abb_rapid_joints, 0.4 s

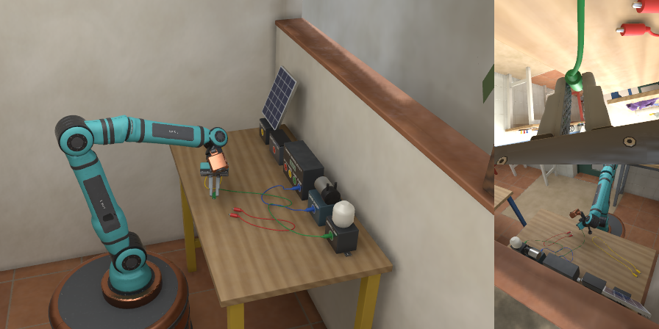R joints -2 -16 125 -40 93 121, 414 -128 83, -28 -65 -71, 92 -38 -1, 13. Camera -124 -1748 1248, 33 79 -52, 92 -39 0
MoveAbsJ [-2.3,-15.9,125.2,-39.6,92.8,120.7], vmax, fine, tool0;
g_MoveTo 13.2;

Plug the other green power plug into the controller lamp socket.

MoveAbsJ [-4.1,-15.8,123.4,-45.2,81.8,106.7], vmax, fine, tool0;
g_MoveTo 0.1;
